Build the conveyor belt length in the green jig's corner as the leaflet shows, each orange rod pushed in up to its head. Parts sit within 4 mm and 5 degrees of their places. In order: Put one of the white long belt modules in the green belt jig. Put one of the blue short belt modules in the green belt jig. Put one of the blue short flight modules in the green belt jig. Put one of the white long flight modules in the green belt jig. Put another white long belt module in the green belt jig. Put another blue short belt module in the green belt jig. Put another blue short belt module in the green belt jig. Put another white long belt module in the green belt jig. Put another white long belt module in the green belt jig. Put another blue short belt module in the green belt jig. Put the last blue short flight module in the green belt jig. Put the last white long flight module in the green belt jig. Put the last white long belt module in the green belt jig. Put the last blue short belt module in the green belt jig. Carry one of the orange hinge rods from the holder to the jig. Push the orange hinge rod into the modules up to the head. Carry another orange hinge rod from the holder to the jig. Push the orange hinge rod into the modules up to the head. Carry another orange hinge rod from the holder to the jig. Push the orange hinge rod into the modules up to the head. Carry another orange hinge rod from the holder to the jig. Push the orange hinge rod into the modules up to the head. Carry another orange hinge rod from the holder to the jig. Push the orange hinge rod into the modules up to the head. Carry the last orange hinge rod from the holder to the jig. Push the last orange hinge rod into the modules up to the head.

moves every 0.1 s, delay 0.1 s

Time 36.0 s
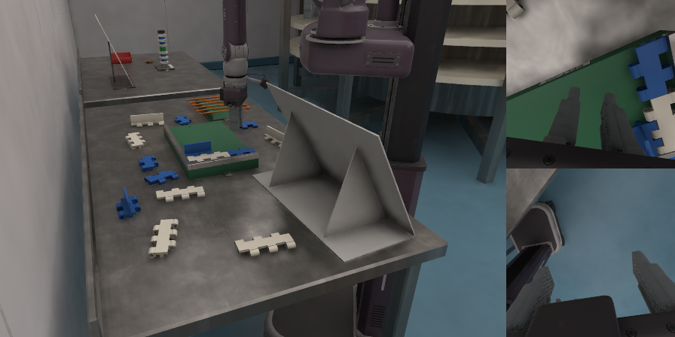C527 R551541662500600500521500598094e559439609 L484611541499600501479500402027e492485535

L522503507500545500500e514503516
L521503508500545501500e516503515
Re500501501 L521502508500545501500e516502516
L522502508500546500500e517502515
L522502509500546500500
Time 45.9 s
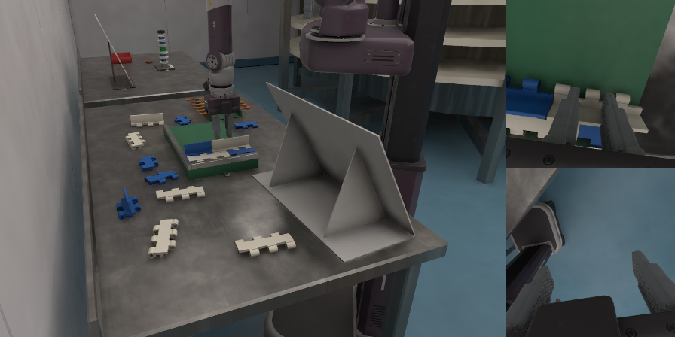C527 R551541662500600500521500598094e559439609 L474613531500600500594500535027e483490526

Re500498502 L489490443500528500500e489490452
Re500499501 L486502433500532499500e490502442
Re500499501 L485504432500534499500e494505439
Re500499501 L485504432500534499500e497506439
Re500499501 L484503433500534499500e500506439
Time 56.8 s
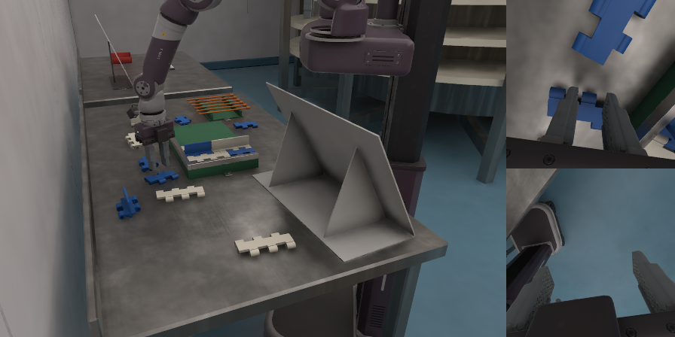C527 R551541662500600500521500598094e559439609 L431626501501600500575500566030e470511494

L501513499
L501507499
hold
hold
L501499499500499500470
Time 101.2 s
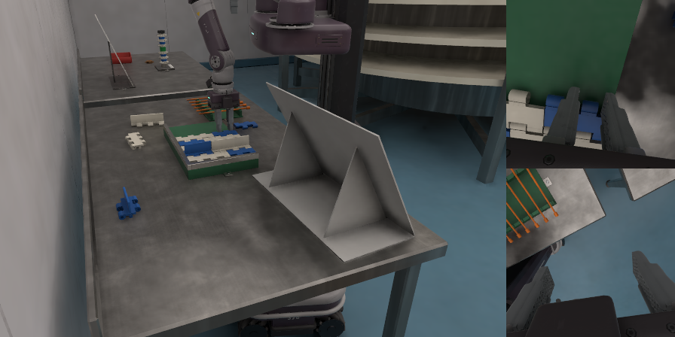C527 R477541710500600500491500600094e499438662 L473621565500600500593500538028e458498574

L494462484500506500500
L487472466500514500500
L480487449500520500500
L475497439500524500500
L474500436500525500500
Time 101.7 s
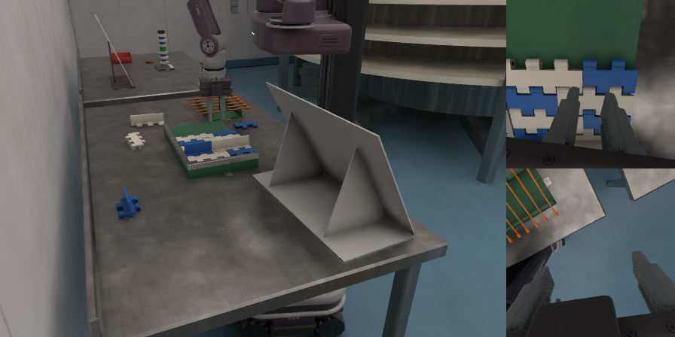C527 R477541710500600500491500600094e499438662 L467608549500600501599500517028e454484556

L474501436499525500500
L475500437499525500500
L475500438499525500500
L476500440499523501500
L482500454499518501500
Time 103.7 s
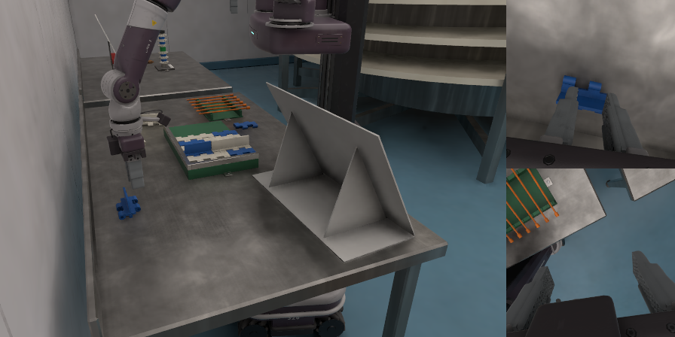C527 R477541710500600500491500600094e499439662 L428615456500600502544501410031e461503483

hold
hold
hold
hold
hold
hold
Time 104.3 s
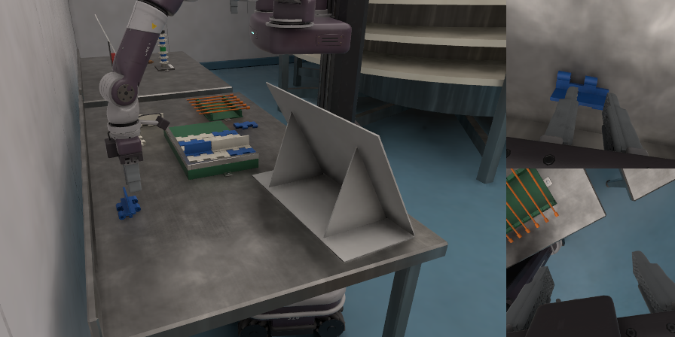C527 R476541710500600501491499600094e499439662 L428616454500600500542500409031e462505483

hold
L500499501
hold
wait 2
L504510502
L507521503
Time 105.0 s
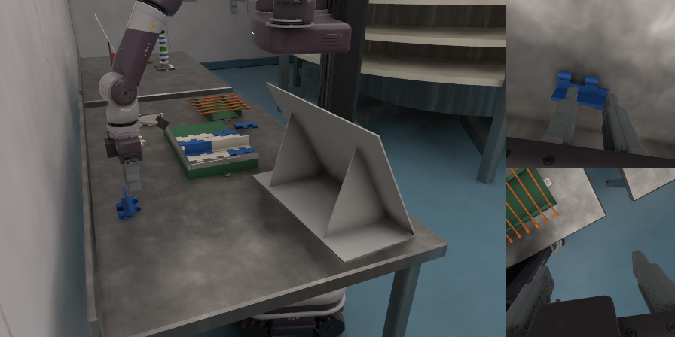C527 R477541710500600501491500600094e499439662 L428616455499600500542500409031e461505483

L508528503500501500500
L507528502
L505524501
L503518500500500500500
L501509500
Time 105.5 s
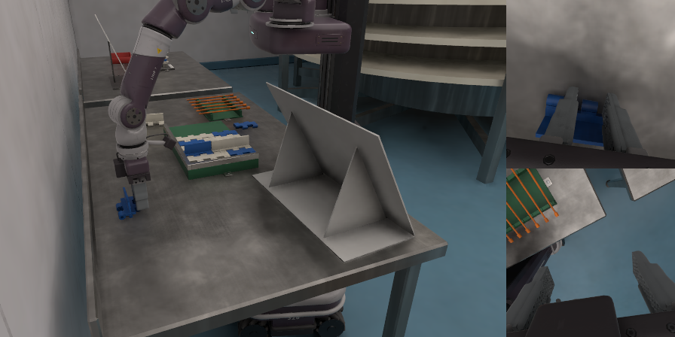C527 R476541710500600501491500600094e499439662 L430628456500600501541501409031e462516483

hold
hold
hold
hold
L501499500500500500469
hold
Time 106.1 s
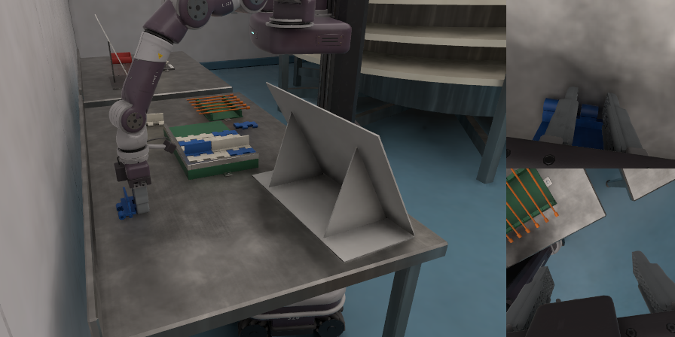C527 R477541710500600500491500600094e499439662 L430631456500600501541500409031e462519483

hold
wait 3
L501491500
L501480500
L500466500
L500458501500499500500
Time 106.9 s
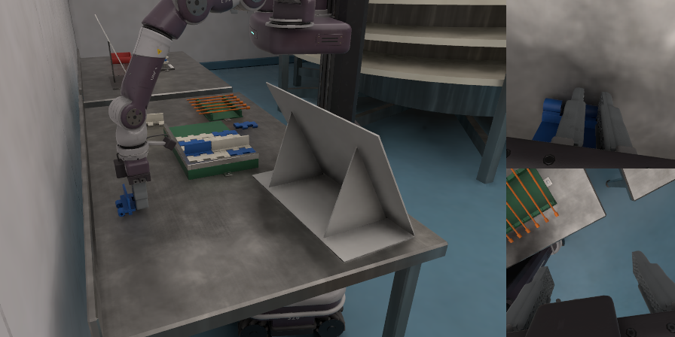C527 R477541710500600501491499600094e499439662 L430627456500600500541500409018e462515483

L502455509500496500500
L504459521501491499500
L507473540501483499500
L509488556501476499500
L511498564501473499500
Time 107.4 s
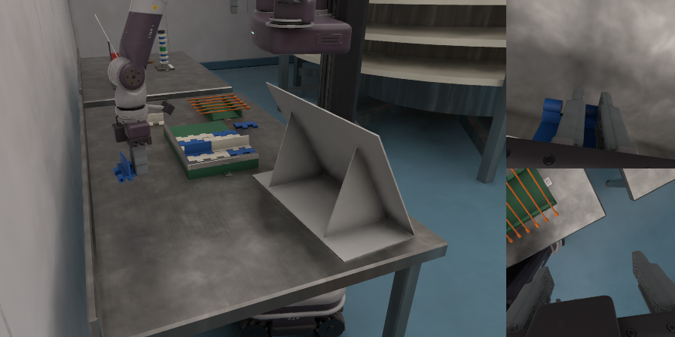C527 R477541710500600501491499600094e499439662 L431608464500600500553500415018e460492487

L510500565501473500500
L511500565501472500500
L511500565500472500500
L511500565501472500500
L510500563501473500500
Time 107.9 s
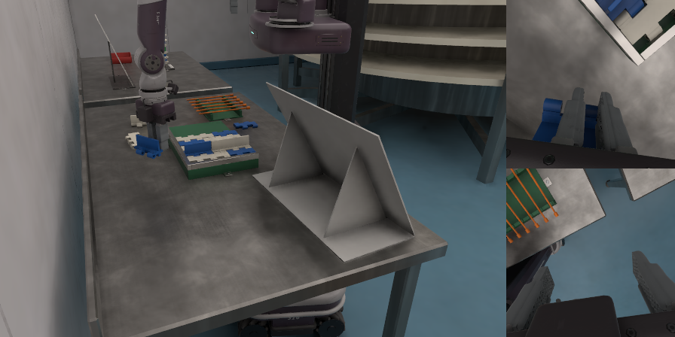C527 R477541710500600501491499600094e499439662 L436608497500600500587500451018e453484505

L510500554501477499500
L506500544500481499500
L504500539500482500500
Re500499500 L506500545500480500500e506501541
L507500555501476500500
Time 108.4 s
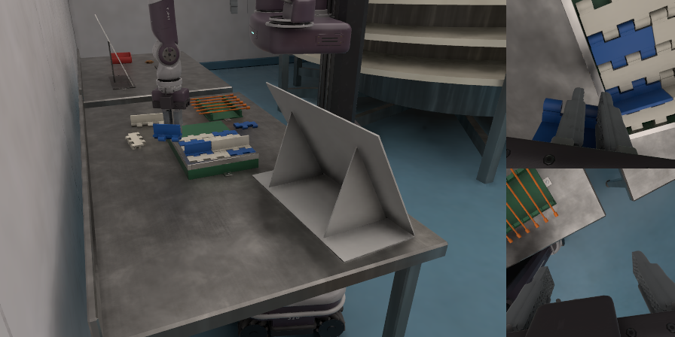C527 R476541710500600501491499600094e499439662 L440609524500600500599500488018e448483526

L509500562501474500500
L508499562501474500500
L506499550501478501500
L504499534501485500500
L502499518501492500500
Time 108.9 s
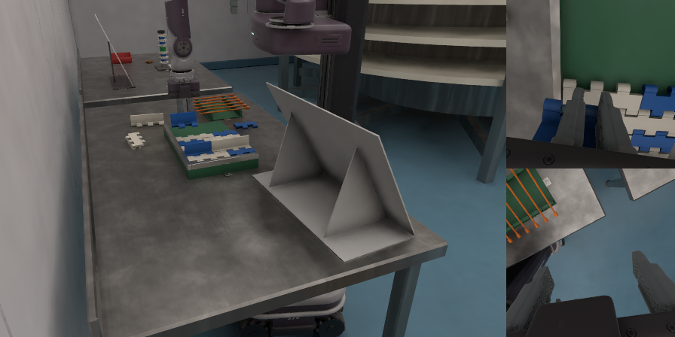C527 R477541710500600500491500600094e499439662 L444609553500600499595500531018e453484552

hold
L500500501
hold
hold
L499504505
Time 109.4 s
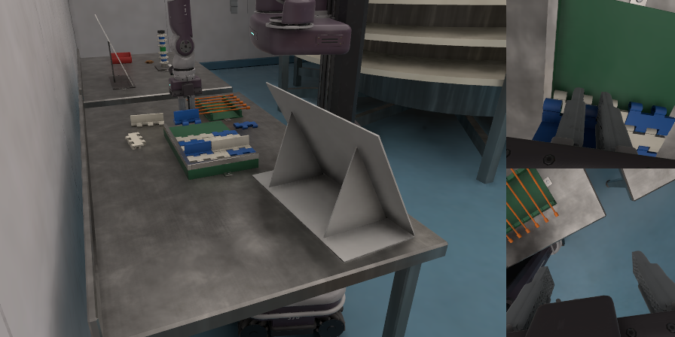C527 R477541710500600500491500600094e499439662 L444609558500600500593500538018e453484556

L496511513
L495513515
L494511513
L494509510
L496509510
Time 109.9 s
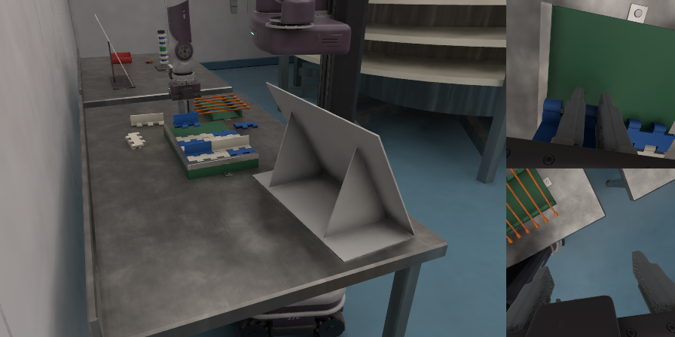C527 R476541710500600500491500600094e499439662 L442614564500600500593500538018e451488561

L496509510
L496511508
L496515504
L497516499
L500510493
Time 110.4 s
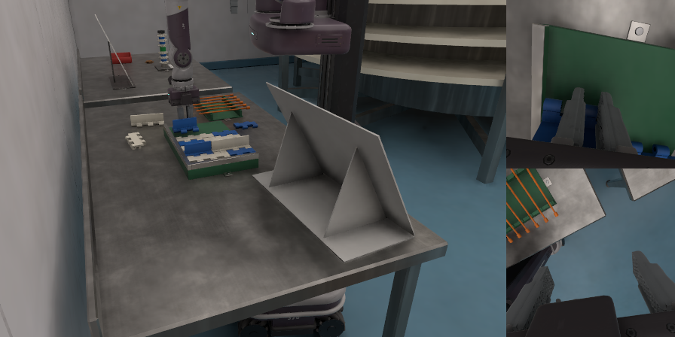C527 R477541710500600500491500600094e499439662 L440621568500600501593500538018e450495564

L503503489
L505500488
L506500490
Re500500502 L505500493e498500496
Le499500501
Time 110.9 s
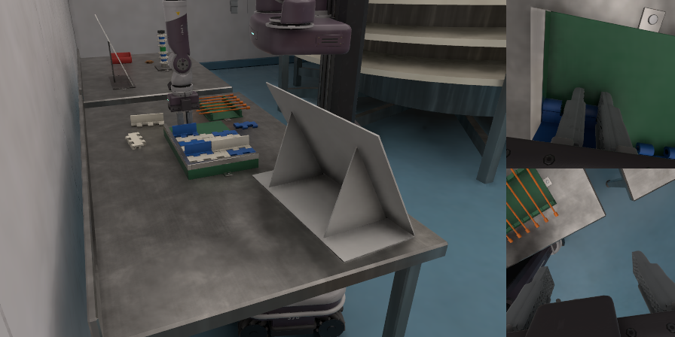C527 R477541710500600500491500600094e499439662 L441624564500600500593500538018e448498562

Le498499502
Le497499502
hold
hold
L503500498
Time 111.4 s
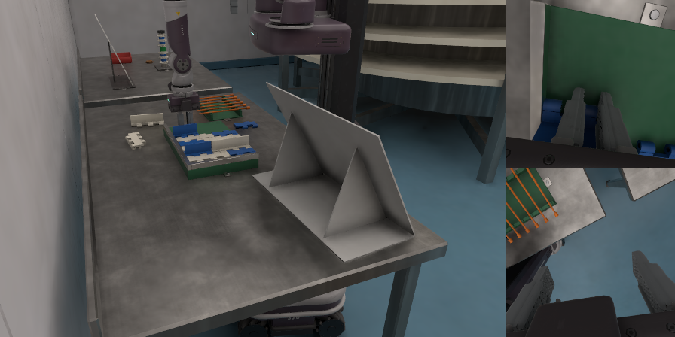C527 R476541710500600500491500600094e499438662 L441624563500600500593500538018e449498561

L503500497
L503500497
L502500498501500500510
L502500498500500500509
hold
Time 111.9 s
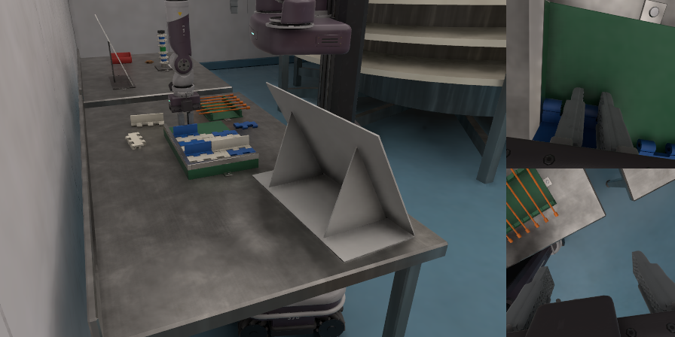C527 R477541710500600500491500600094e499438662 L441624563500600500593500537028e451498559

hold
R500500498 L501498500
R496504492500497500500 L501491501
R490510484500492500492 L500482501
R479518471500486500500 L500470499501499500500
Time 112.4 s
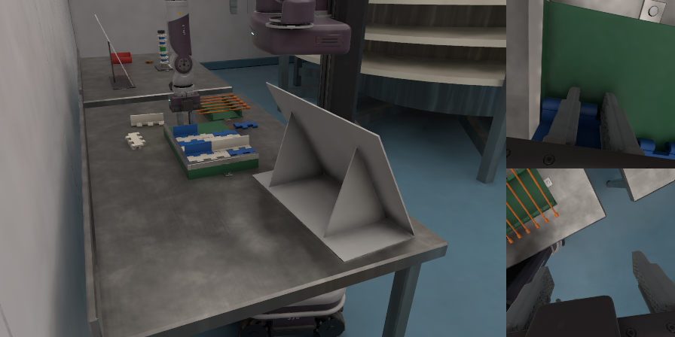C527 R476541710500600500491500600094e499439662 L442623563500600500593500537027e451497560

R471526460500481500491 L503461495501498500500
R466530454500479501500 L509456485500494500500
R465531452500478501494 L516455475500490499500
R465531452500477501500 L523457466500486499500
R465532452500477501494 L527460461500484500500
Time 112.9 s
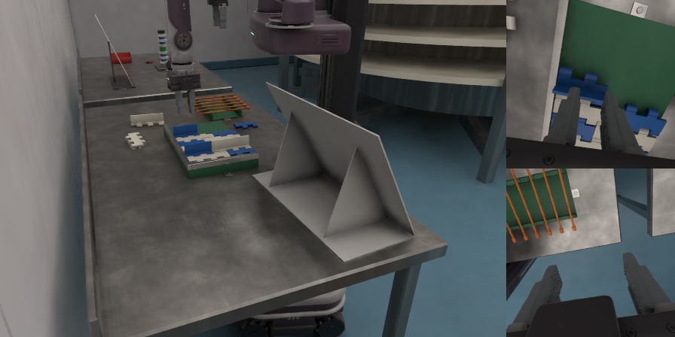C527 R460556690501600501459500591074e487442659 L444603558500600501589500545027e454477555

R465532452499477501500 L529461458499483500500
R465532453499477501494 L529461458499482499503
R464532453499477501500 L527462458499482499500
R465531454499478501494 L526463460499483499500
R473524463499483502500 L522471468499487499500
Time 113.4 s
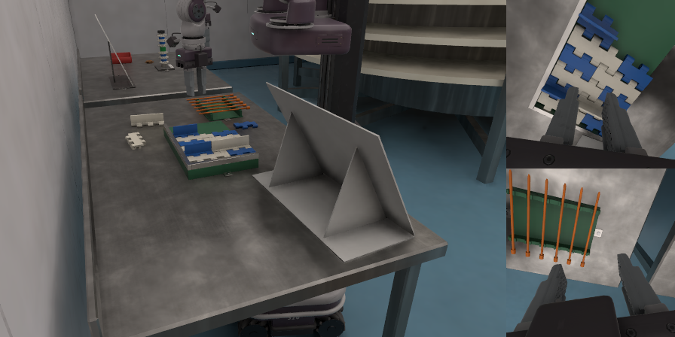C527 R443571668501600501428500570062e467453652 L455584540499600501574500567030e467456537

R481516474499488502500 L517481477500491499500
R485513481499490502500 L514486482500493499500
R486512482500491501500 L513486484499493499500
R485514480500490501494 L513484483499492499500e518486490
R477520470500486501500 L516477475499489499500e536481487
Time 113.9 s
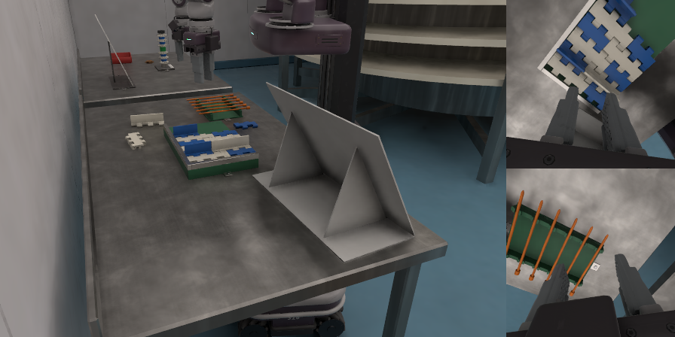C527 R431582653500600500413500549056e456461644 L464571526499600502559499580030e475444527

R469528460499481500494 L523468465499485499500e553477486
R465529454499478501500 L522470468499487500500e545479491
R464532453499477501494 L514482480500492499500e527490497
R463533454500477501500 L507492490e513496500
R462533454499477501494 L502497497
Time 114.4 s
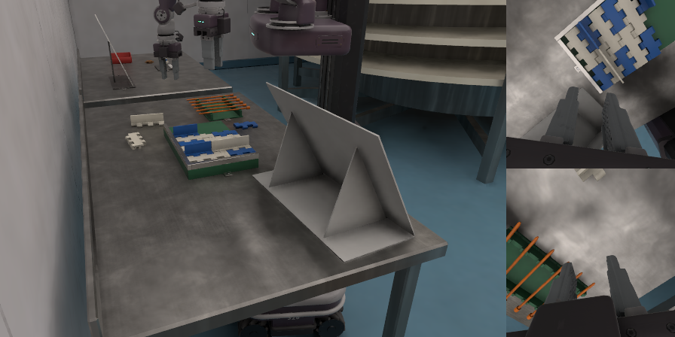C527 R415597632501600500401501516038e445477631 L472558513499600501542499591030e494435522

R463532455499478501500
R466530458499479501500
R474523467499483502500
R483515478499489502500
R492506489499495502500
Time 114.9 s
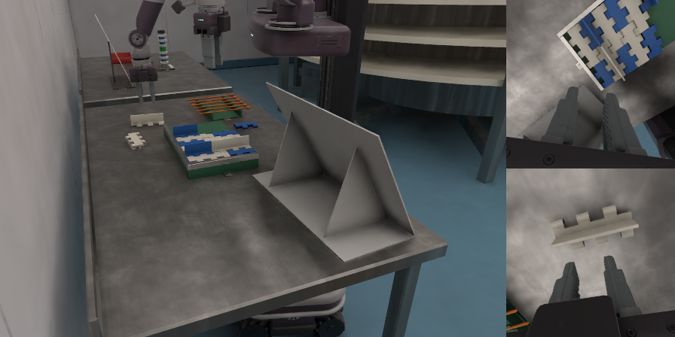C527 R397613610501600501402501479032e438500616 L472557512500600501542499591030e495435522

R497501497499498501497
R500499500500500501497
hold
hold
hold
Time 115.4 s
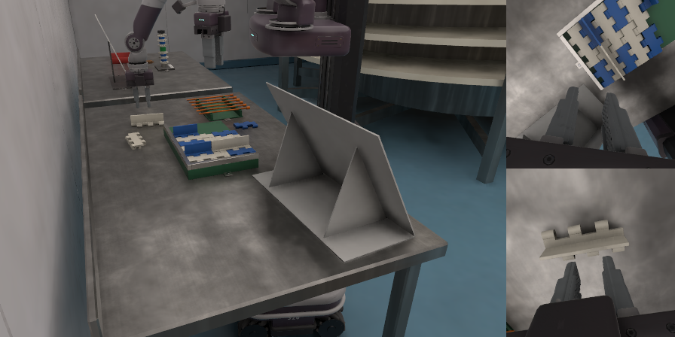C527 R395615607500600500403500474029e438503614 L473557512500600501542499591030e495435522

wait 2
R501499502
hold
R501498501
hold
R501499500
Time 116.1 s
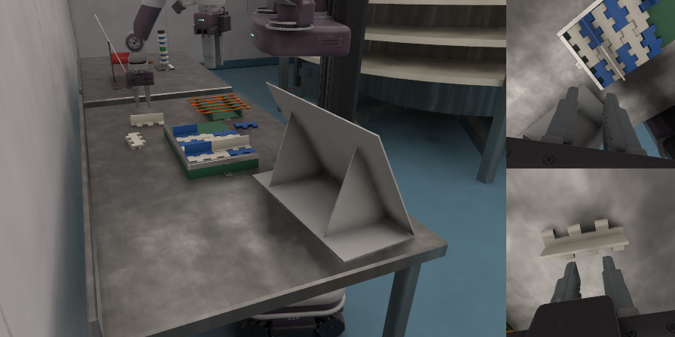C527 R395614607500600500403500474029e438503615 L473557512500600501542499591030e495435522

R501501501
R500505503
R498511505
R497520507
R497527509499499500500
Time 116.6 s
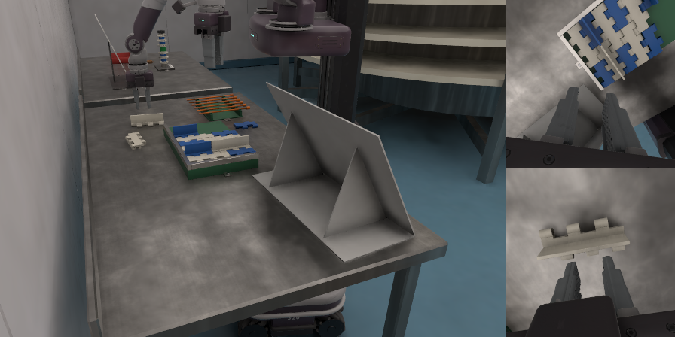C527 R394617608500600500403500474029e438505615 L473557512500600501542499591030e495435522

R498526508
R499522505500500500500
R500517502
R501513500
R501506500
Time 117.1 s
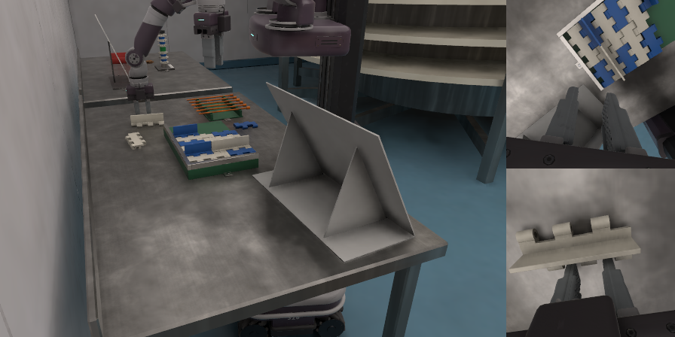C527 R393629611501600500404501474029e437519617 L473557512500600501542499591030e495435522

hold
hold
hold
R501499500500500500471
hold
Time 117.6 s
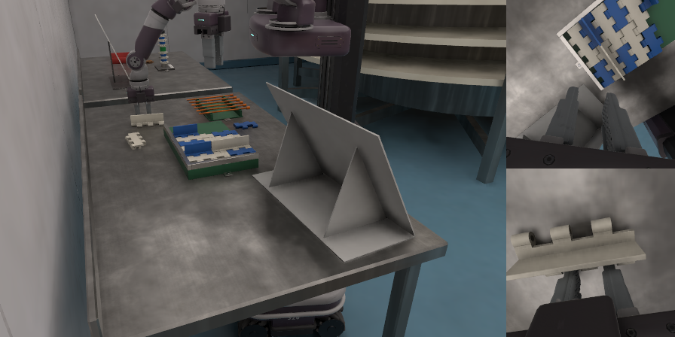C527 R393631611500600500404500474029e438521617 L473557512500600501542499591030e495435522

hold
hold
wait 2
R501489500
R501478500
R500464500
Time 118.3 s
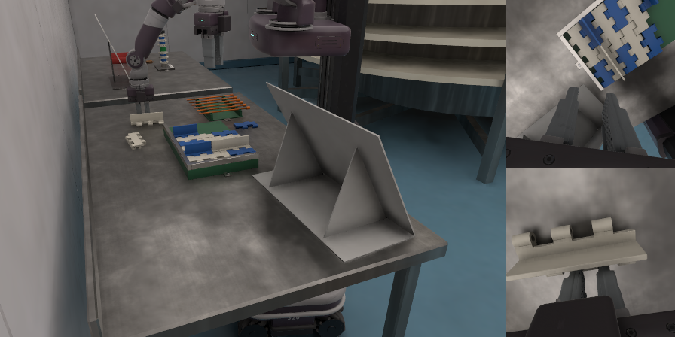C527 R393629611500600500403500474018e438519617 L473557512500600501542499591030e495435522

R503456499
R512454493
R525460486500499499500
R541475475500498499500
R553490467500497499500
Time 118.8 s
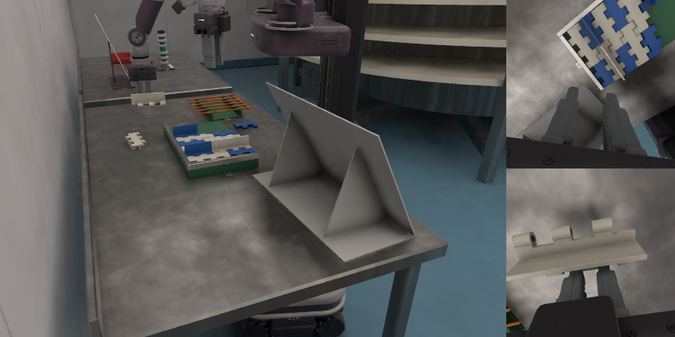C527 R399609607499600500404499473018e439497615 L473557512500600501542499591030e495435522

R559499464500497499500
R560500463500497499500
R559501464500497499500
R559501464499497499500
R559501464499497499500
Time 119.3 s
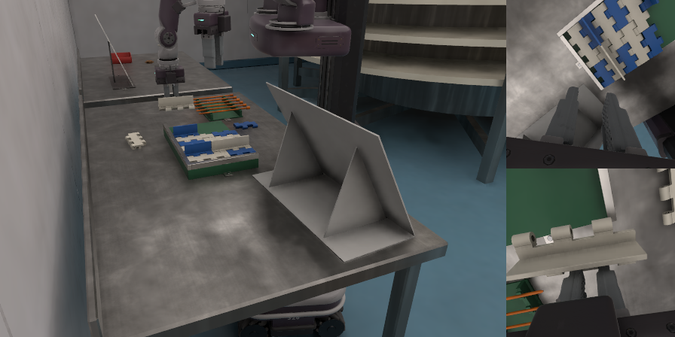C527 R428608588499600501405499468018e449486599 L473557512500600501542499591030e495435522

R559500463499497499500
R558500464500497499500
R556501466500497499500
R544500473500497500500
R530500483
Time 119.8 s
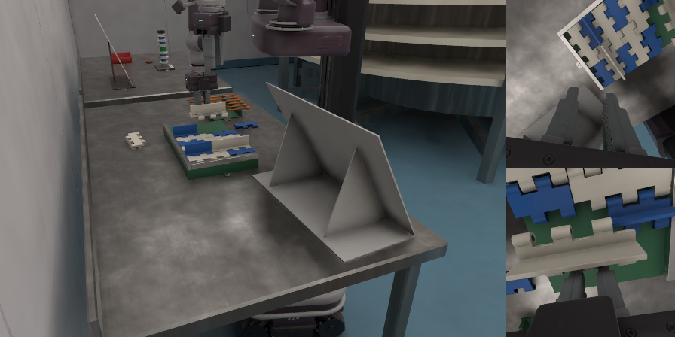C527 R455609571500600500407500463018e465483579 L473557512500600501542499591030e495435522

R515500491
R506500498
hold
hold
R498506507
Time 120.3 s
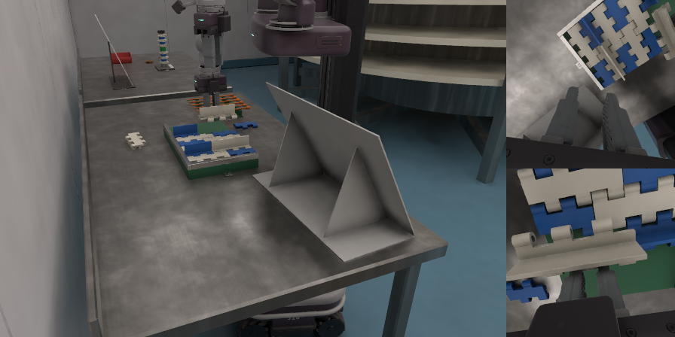C527 R463609566500600500407500462018e471483574 L473557512500600501542499591030e495435522

R495513515e486512503 Le500500501
R492520521e479519506
R491524523e479523507
R493524516
R497520507
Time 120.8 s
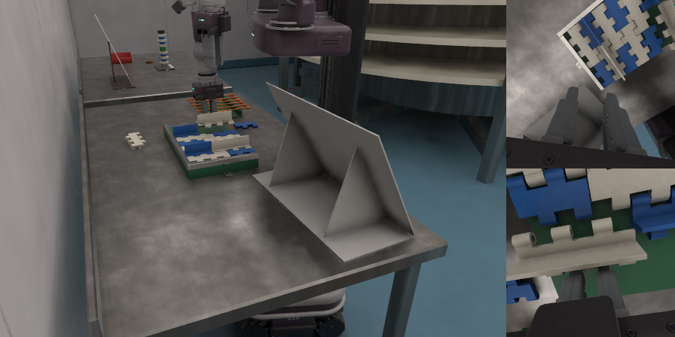C527 R459619574500600500407501462018e463491576 L473557512500600501542499591030e495435522

R500511500
R500504496499499500500
R502500494
R503500492
R504499491
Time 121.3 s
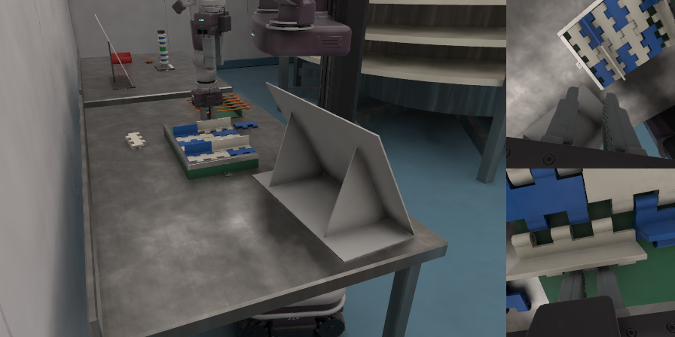C527 R459623572500600500408500461018e462496576 L473557512500600501542499591030e495435522

R504499492
R503499495
R502499499
hold
hold
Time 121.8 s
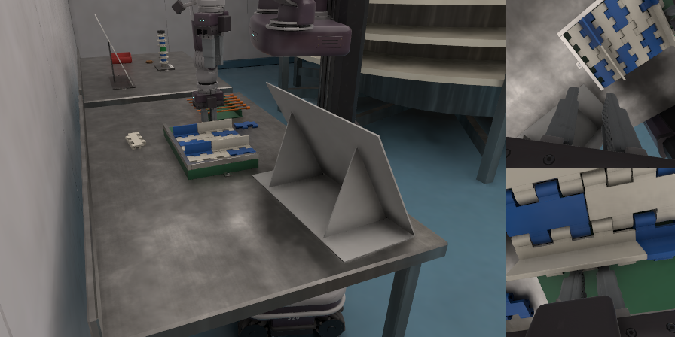C527 R460623569500600500408500461018e464497574 L473557512500600501542499591030e495435522

R501500502
R501501502
R501500502
R501499502500500500510
R501499501500500500509
R501498501
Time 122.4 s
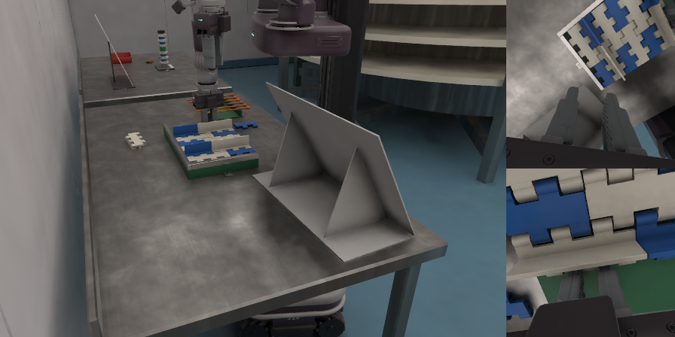C527 R460624570500600500408500461028e464497574 L473557512500600501542499591030e495435522

R501490501
R500479500500501500500
R494467499500505501500
R485463500500511500500e502466514
R466475499500525500500e491482519 Le503502502
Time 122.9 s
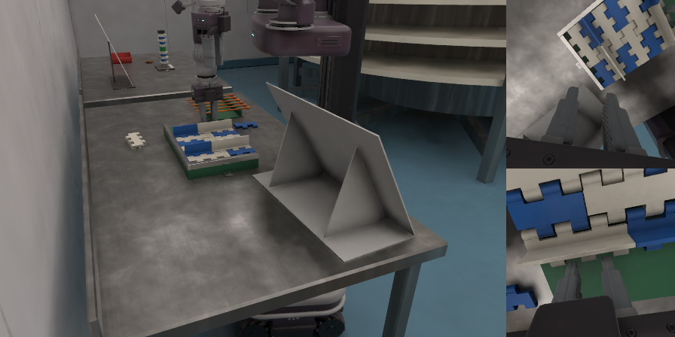C527 R459616569500600500407500464027e465489575 L473557512500600501542499591030e495435522

R447492496500538499500
R436503496501544499500
R434507496501545500503
R434507496501546501500
R435507496500546501500
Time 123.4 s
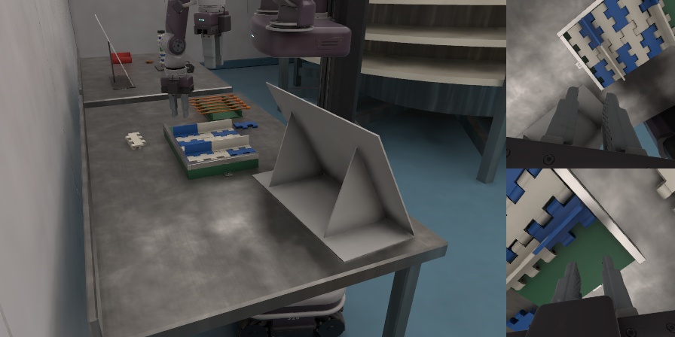C527 R433611567501600500403501526030e455490584 L473557512500600501542499591030e496435522

R438507496500544501500
R443507496500540502500
R457505497500531502500
R473503499500520501500
R487501500500510501500
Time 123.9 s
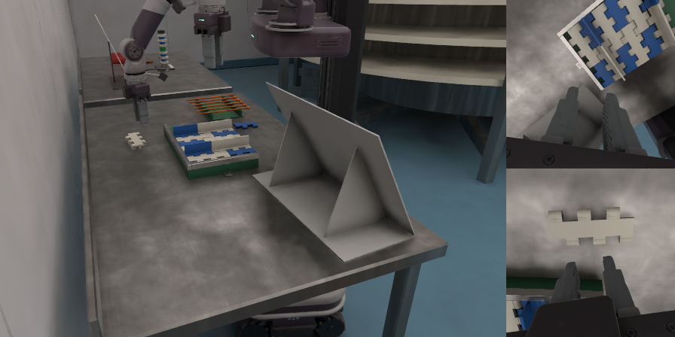C527 R403615565501600500445500584030e446509589 L473557512500600501542499591030e496435522

R496500500
hold
hold
R505510505
R509520509
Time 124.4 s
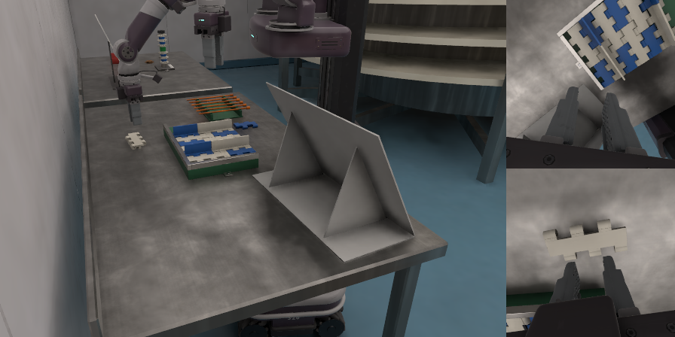C527 R399615565501600500453500588030e445513590 L473557512500600501542499591030e496435522

R510528510
R508528508
R505526505
R502519502
R501510501
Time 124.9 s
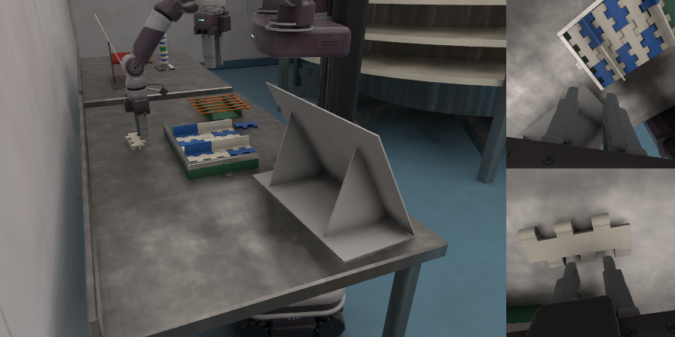C527 R403627568501600500453500588030e446522591 L473557512500600501542499591030e496435522

R501503501
hold
hold
R501499501500500501470
hold
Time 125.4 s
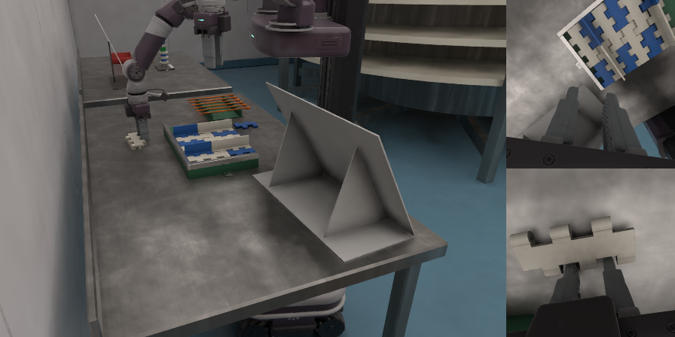C527 R403631568500600500453500588030e446525592 L473557512500600501542499591030e496435522

hold
hold
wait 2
R501490500
R501481500
R501469501
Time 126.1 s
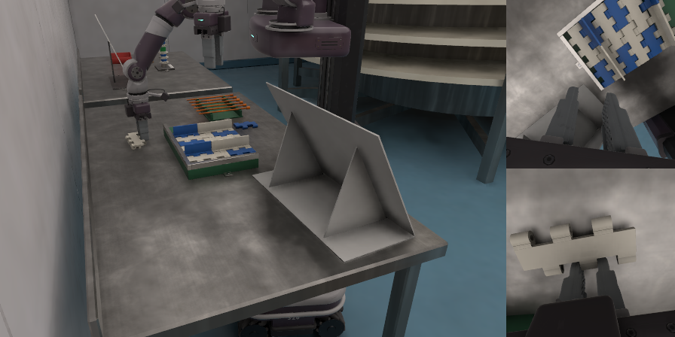C527 R403630568500600500453500588018e446523591 L473557512500600501542499591030e496435522

R502461501500499499500
R506455501500493499500
R514458501500485499500
R525471500500473499500
R534484499500463499500
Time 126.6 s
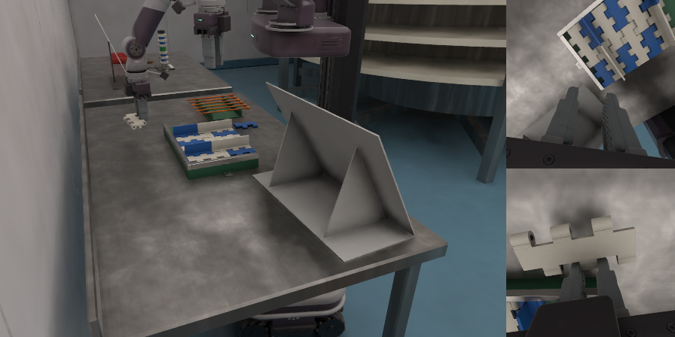C527 R405612568499600500444500583018e446502591 L473557512500600501542499591030e496435522

R539494499500458500500
R540497499500457500500
R540499499500457499500
R539499499500457499500
R539499499500457499500
